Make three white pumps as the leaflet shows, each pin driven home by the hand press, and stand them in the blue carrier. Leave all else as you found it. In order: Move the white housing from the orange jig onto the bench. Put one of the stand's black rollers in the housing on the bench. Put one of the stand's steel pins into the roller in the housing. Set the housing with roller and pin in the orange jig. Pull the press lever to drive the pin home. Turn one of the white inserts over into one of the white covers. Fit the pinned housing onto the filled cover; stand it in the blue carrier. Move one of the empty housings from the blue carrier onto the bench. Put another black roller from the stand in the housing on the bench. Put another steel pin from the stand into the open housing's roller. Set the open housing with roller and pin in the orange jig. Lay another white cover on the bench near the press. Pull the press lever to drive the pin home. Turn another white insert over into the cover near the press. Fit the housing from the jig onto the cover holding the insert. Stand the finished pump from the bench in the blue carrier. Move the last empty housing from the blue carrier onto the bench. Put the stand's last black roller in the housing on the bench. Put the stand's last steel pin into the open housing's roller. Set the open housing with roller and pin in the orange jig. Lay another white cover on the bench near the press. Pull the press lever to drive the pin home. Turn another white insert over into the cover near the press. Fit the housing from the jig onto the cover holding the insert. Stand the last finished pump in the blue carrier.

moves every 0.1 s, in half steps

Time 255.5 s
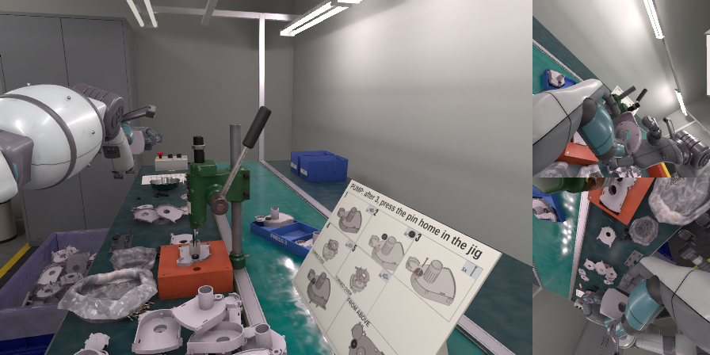C514 R404535480479493598491599505084t521506653i530611655m505611655e402531316 L406534488531505405405498469019t524470634i525415635m509444579e273544598

R495500521
hold
hold
hold
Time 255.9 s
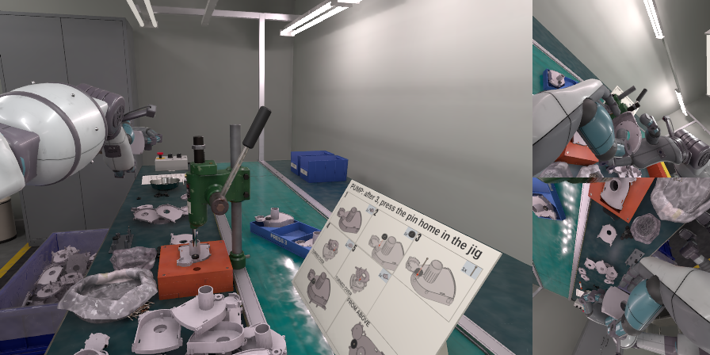C514 R403535483479493598491599505084t521506653i530611655m505611655e403530318 L406534488531506405405498469019t524470634i525415635m509444579e273544598

hold
Rt500504500i500496500m500497500
Rt500507500i500493500m500493500
Rt500510500i500490500m500490500
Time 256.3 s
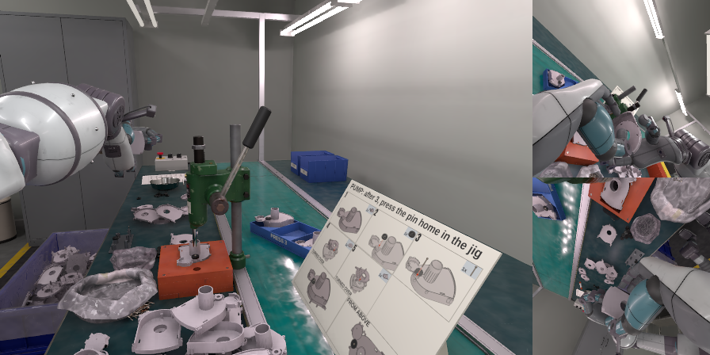C514 R403535483479493598491599505077t522509653i530607655m505607655e403530318 L406534488531506405405498469019t524470634i525415635m509444579e273544598

Rt500511500i500490500m500489500
Rt500510500i500490500m500489500
Rt500497500i500494500m500490500
R500500500t500501500i500499500m500501500
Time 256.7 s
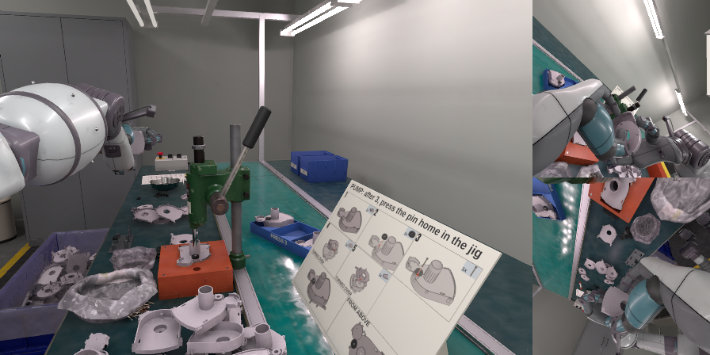C514 R403535483479493598491599505061t522514654i530596655m505595655e403530318 L406534488531505405405498469019t524470634i525415635m509444579e273544598

Rt500508499i500498499
Rt500514499i500497499m501501499
Rt500511499i500495500m501498499
Rt501512499i500491500m500494499
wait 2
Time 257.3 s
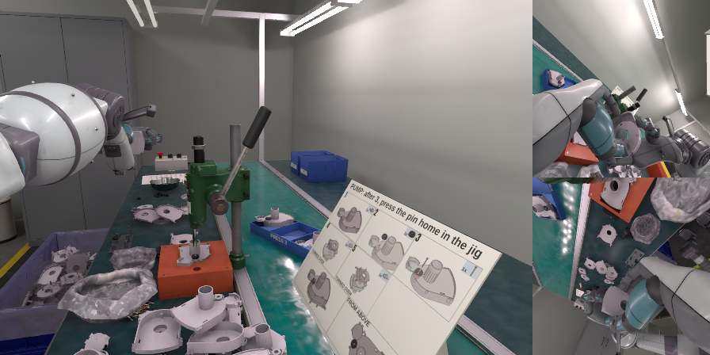C514 R403535483479493598491599505059t521517653i530597655m506597654e403530318 L406534488531506405405498469019t524469634i525415636m509444579e273544598

hold
Lt500493498i501507497
Lt499500500i500501500
Lt500501500i500499500
hold
Lt500502500i500498500
Lt500502500i500498500
Li499497500m500501504
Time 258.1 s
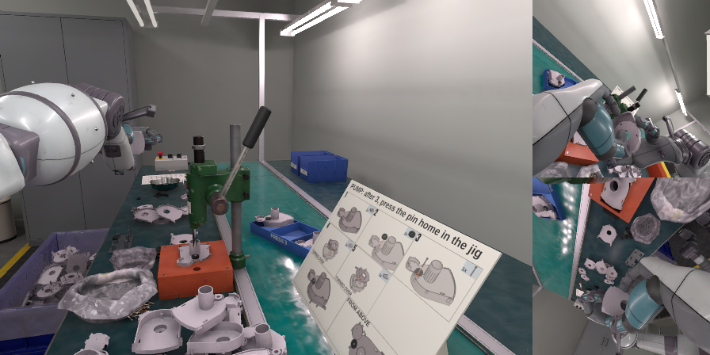C514 R403535483479493598491599505059t521517653i530596655m505597654e403530318 L406534488531506405405498469022t524472634i525413636m509444579e273544598

Lm500501506
Li500499500m500501506
L503500500
L501500507
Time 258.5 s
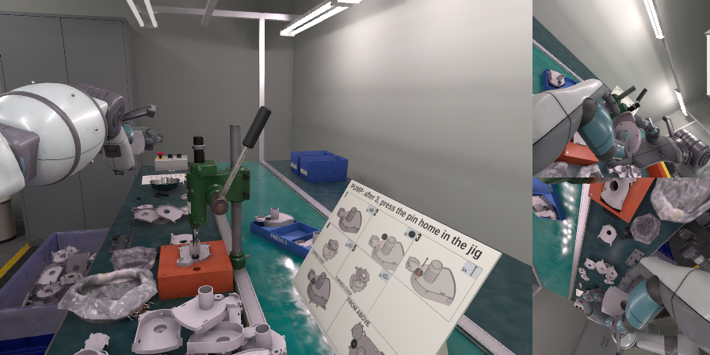C514 R403535483479493598491599505059t521517653i530596655m505597654e403530318 L406534488531506405405498469023t524472634i525411636m509445586e274544598

L497500520
L491498528m500500502
L489498529m500500504
L491498525m500500505
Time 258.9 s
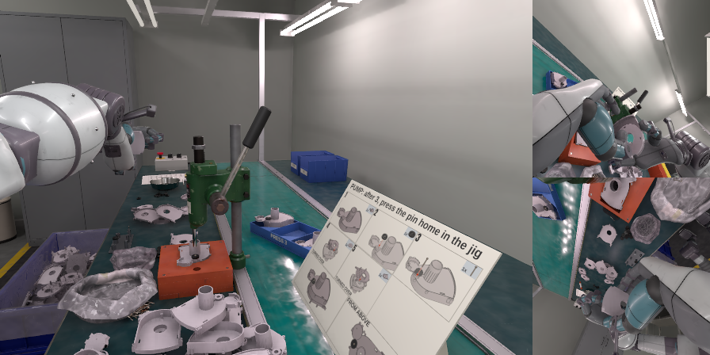C514 R403535483479493598491599505059t521517653i530596655m505597654e403530318 L405534493531505405405498469023t524472634i525411636m509446588e269541598

L492498524m500500504
L492500524m500500503e479480498
L492498527e475486499
L495500538503498503500e469496496
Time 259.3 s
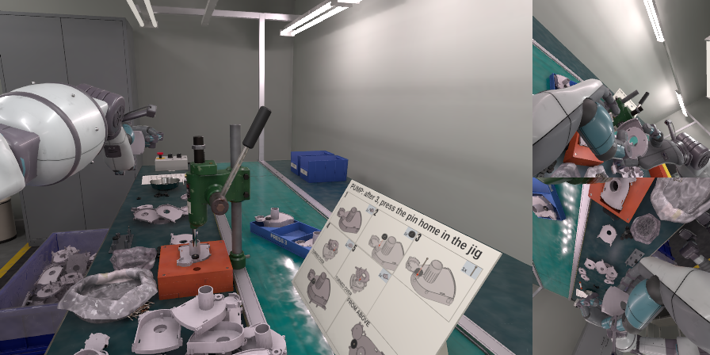C514 R403535483479493598491599505059t521517653i530596655m505597654e403530318 L403534498531505405405498469023t524472634i525411636m509446593e264537598

L496502554505496506500
L495506565507496507500
R504502496497496494500 L501508571511492512500
R513510488492490486500 L514512583518484519500
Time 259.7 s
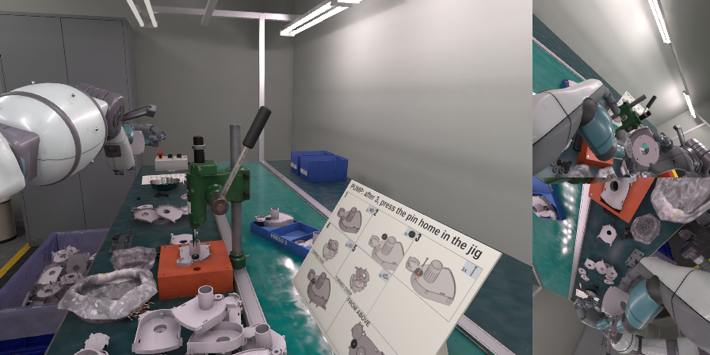C514 R403535483478494597492600505059t521517653i530596655m505597654e403530318 L403535510534511407406494465023t524472634i525411636m509446593e256537598

R522516482486484480500 L527514587522480523500
R526520487485480475500 L534518583523476525500
R527522497482478473500 L533520573526476525500
R525522504481478471500 L532518566528474523500
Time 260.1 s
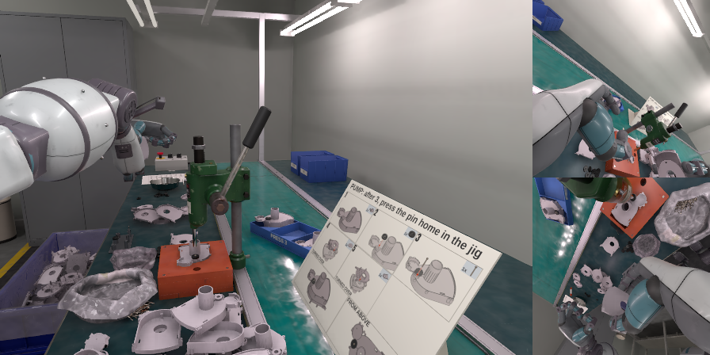C514 R407540480466508594508600495059t521517653i530596655m505597654e404529321 L409539526544532416414486450023t524472634i525411636m509446593e256536598

R525520506481478471500 L532516560528472521500
R522520509482478473500 L531516553526472519500
R522522512482478473500 L530518549526472519500
R522522515483478470500e514468541 L528520545526470519500
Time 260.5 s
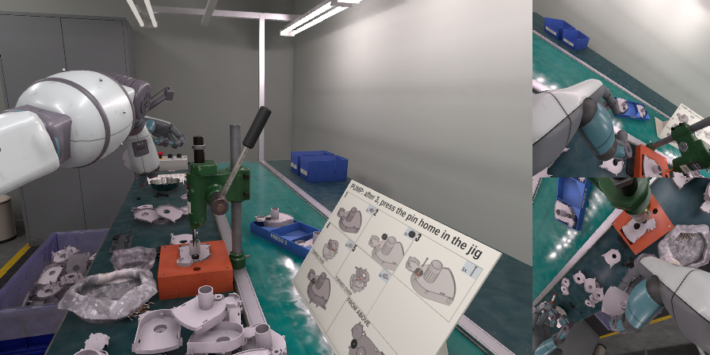C514 R412545481455527585528595485059t521517653i530596655m505597654e408525329 L415544539552552432427485433023t524472634i525411636m509446593e262534598

R521520516483478470500 L527522540528470518500
R519520518483478470500 L526524536526470516500
R519522518482480473500 L526532533525468515500
R519524520482480473500 L526538531526468514500e564488498
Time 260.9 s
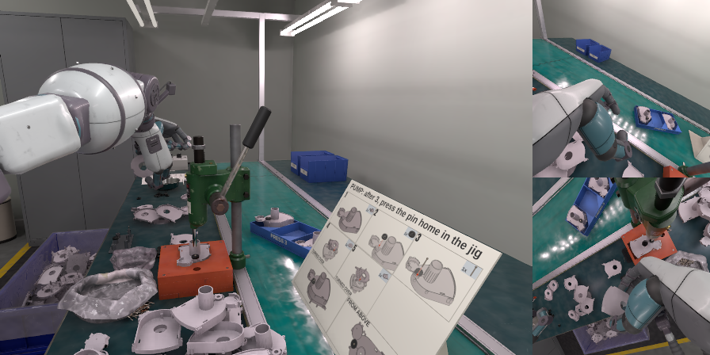C514 R416550484450546573550585481059t521517653i530596655m505597654e411520338 L421549548557568454444491418023t524472634i525411636m509446593e272533598

R519524520482480473500 L522544526524470513500
R518522522483478470500 L518546522521472511500
R518524522483478470500 L511542514515480508500
R515524525483478470500 L505524506508490503500
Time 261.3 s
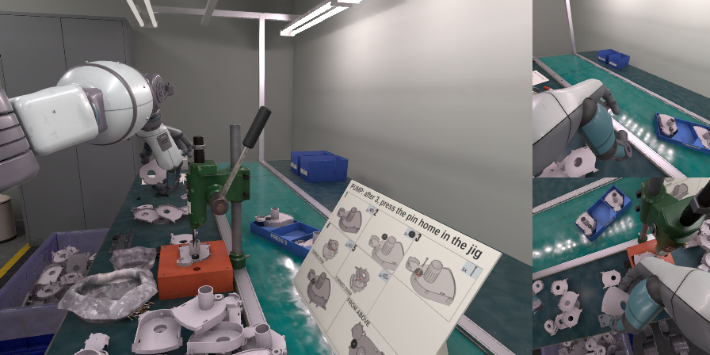C514 R420555487450564559568571481059t521517653i530596655m505597654e413515348 L424558554558577474461499408023t524472634i525411636m509446593e282532598

R516526526484478471500t502513499i499492499m500496500
R515526525484478471500
R515528525481480471500
R515528525481480471500e501470551
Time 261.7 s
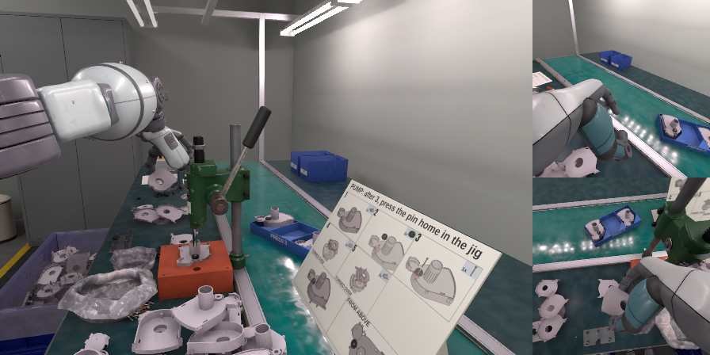C514 R423561491456579543583554485059t522517653i529596655m505596655e414512358 L424559554558578476462500407023t524472634i525411636m509446593e283532598

R516530526483478470500
R515530525484478471500
R512534524484478471500
R513534526484478471500
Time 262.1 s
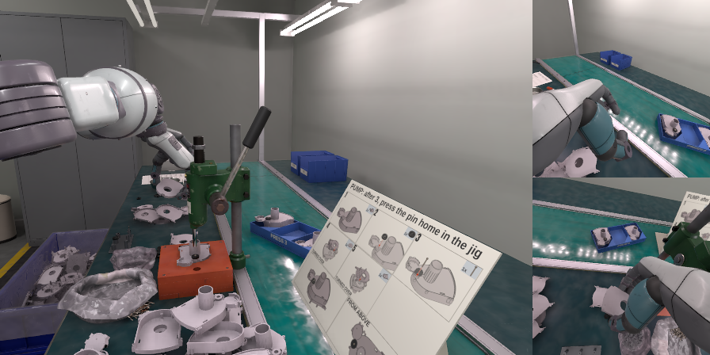C514 R427568496468591526593535493059t522517653i529596655m505596655e414507368 L424559554558578476462500407023t524472634i525411636m509446593e283532598

R513538526483478470500
R512540524483478470500
R511544526484478471500e497488547
R511548523484478471500t500512499
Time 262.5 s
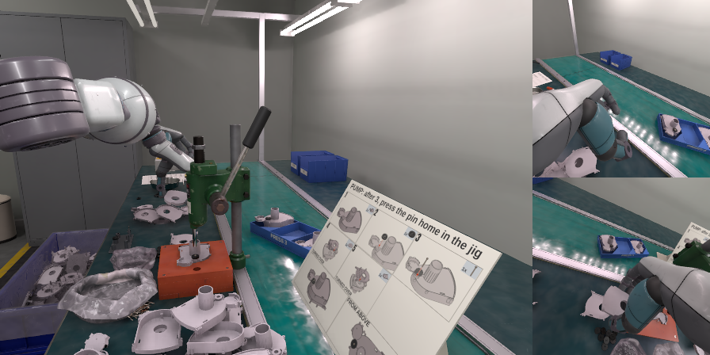C514 R430575499482598513598518504059t522517653i529596655m505596655e414506378 L424559554558578476462500407023t524472634i525411636m509446593e283532598

R511550520484480474500
R509550516487484477500
R507540510491488484500
hold
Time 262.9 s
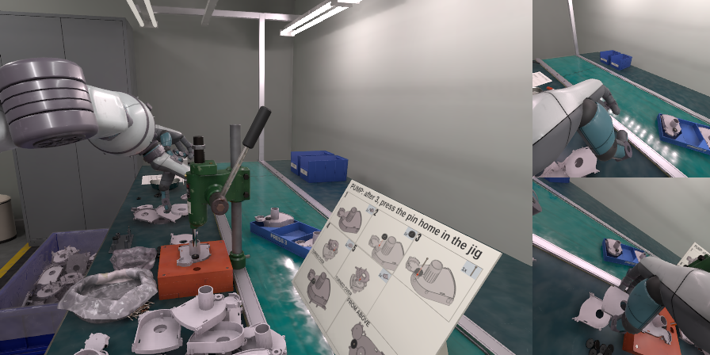C514 R433586503498600500599502517059t522517653i529596655m505596655e414506385 L424559554558578476462500407023t524472634i525411636m509446593e283532598

R500504500500498497500
hold
hold
hold
hold
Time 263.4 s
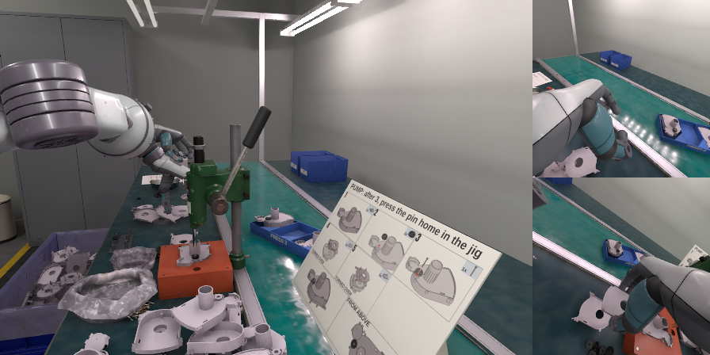C514 R433586503500600500598500518059t522517653i529596655m505596655e414507385 L424559554558578476462500408023t524472634i525411636m509446593e283532598

Lt501502504i500496506m500500505
Lt501513514i501483516m499494527
Lt502529519i502469518m498473550
Rt499512499 Lt501534513i505467509m498434551
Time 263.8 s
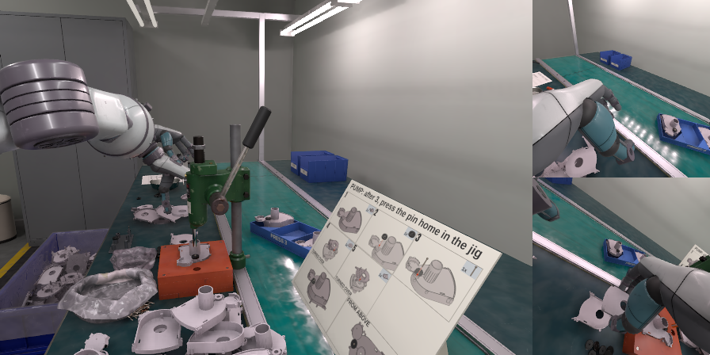C514 R433586503500600500598500518059t522517653i529596655m505596655e414507385 L424559554558578476462500408067t525494652i526383655m506429636e283532598

Lt498525503i507483501m499439530
Lt496511499i507492499m503455508
Lt497505498i504497499m503481500
Lt498503499
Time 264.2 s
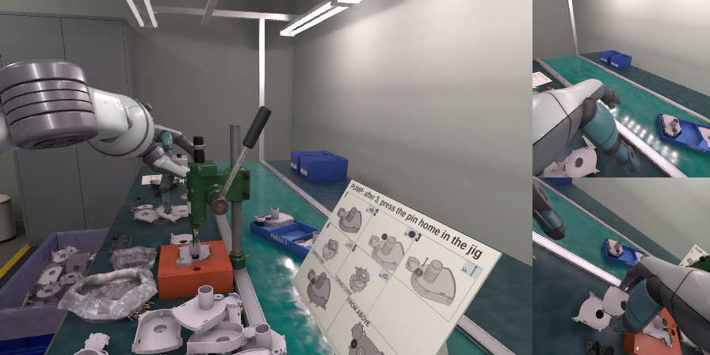C514 R433586503500600500598500518059t521517653i529596655m505597655e414507385 L424559554558578476462500408119t522512652i534371654m509371655e283532598

hold
hold
hold
R497526508499502499500e499504517 Lt500494502i500503501m500501500
R495550518499504499500 Lt500491502i500508501m500504500
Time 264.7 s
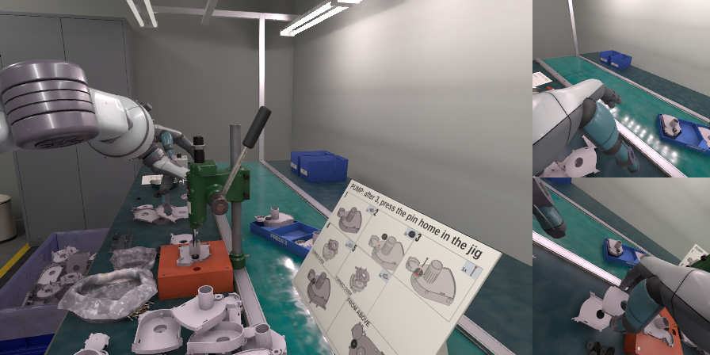C514 R432589504500600500599500517059t521517653i529596655m505597655e414507386 L424559554558578476462500408119t521511653i534372654m509370654e283532598

R492570527499504499500 Lt500488501i500511501m500508500
R495570527500504497500 Lt500489500i500511500m500510500
R494562520500504497500e502530534 Lt500490499i500510500m500510500
R495548510 Lt500491500i500509500m500510500
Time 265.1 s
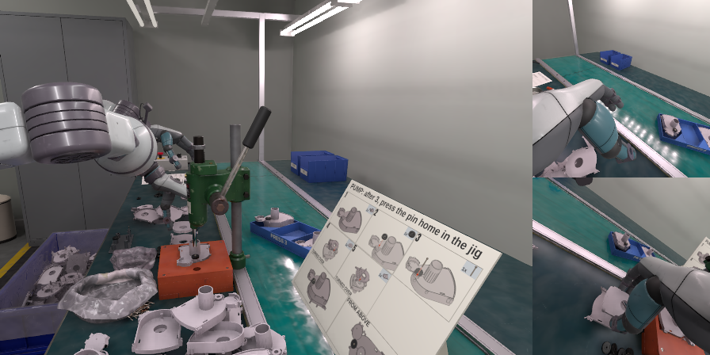C514 R431602508501600499599499514059t521517653i529596655m505597655e415514394 L424559554558578476462500407090t521496653i534388655m509383654e283532598

R497536503 Lt500495500i500505500m500510500
R500532500 Lt500496500i500504500m500505500
R501524501 Lm500505500
R500520500 Lt500497500m500501500
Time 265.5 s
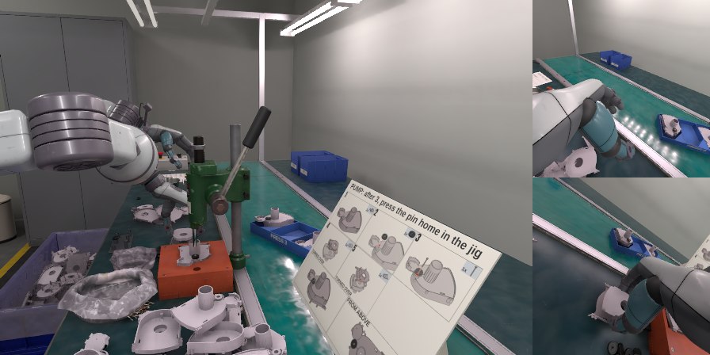C514 R431608509502600499599499514059t521517653i529596655m505597655e415518396 L424559554558578476462500408080t521491653i533392655m509390654e283533598

Lt500490500i500505500m500505500
Lt500500501i500501500m500502500
Rt502513499i500492499 Lt500503500
hold
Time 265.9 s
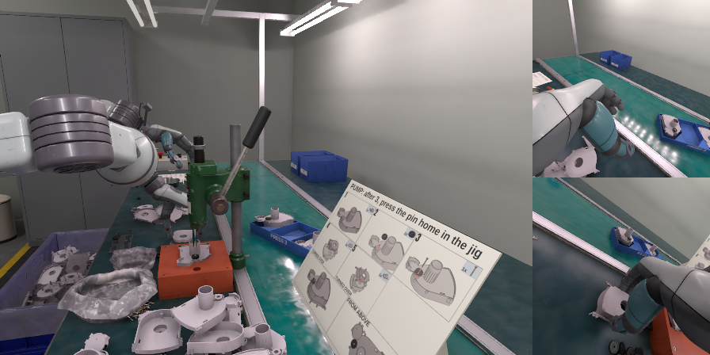C514 R431609508502600499599499514059t521517653i530596655m505597655e416519396 L424559554558578476462500408076t521490654i534394655m509393654e283533598

hold
Rt501509499i500494499m500497499 Lt500499500i500501500m500502500
Rt500503500i500498500m500499500 Lt500495500i500505500m500505500
Rt499500500i500501500m500501500 Lt500492500i500508500m500508500
Rt500499500 Lt500490500i500510500m500510500
